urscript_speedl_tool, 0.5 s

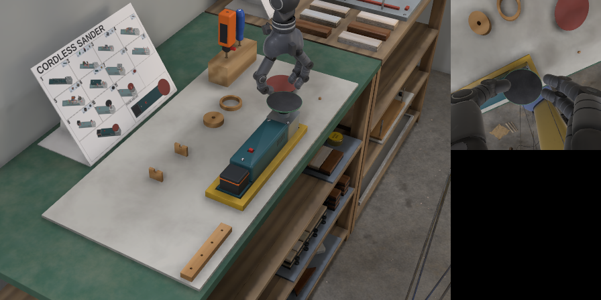R 149 997 1495, 3 100 1, 87 -3 50, 59, tips 0 -40 167, 15 41 172, -15 42 171. Base. Camera 1158, 0 63 77, 100 0 0

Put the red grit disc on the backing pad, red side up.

speedl(in_tool([0.199, 0.138, 0.050, 0.02, 0.00, 0.00]), a=5)
rq_move(73)
set_thumb([0.000, -0.034, 0.006])
set_index([0.000, 0.032, 0.003])
set_middle([0.000, 0.031, 0.003])
set_base([0.000, 0.000, 0.002])
